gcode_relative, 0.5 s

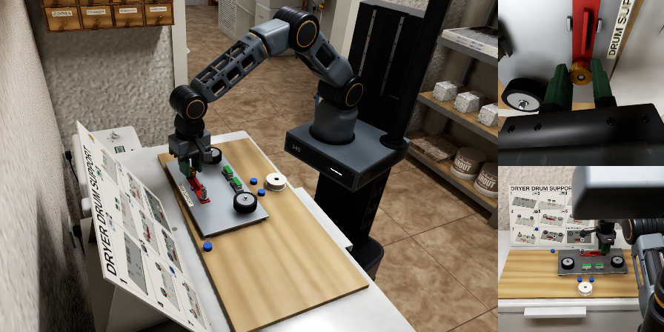R 599 -62 60, 0 0 -100, 100 -3 0, 26. Camera 1057 629 657, -57 -58 -58, -74 67 6

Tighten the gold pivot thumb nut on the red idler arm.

G91 G1 X0.4 Y0.6 Z0.0 A0.2 B-0.1 C-5.6 S16.3
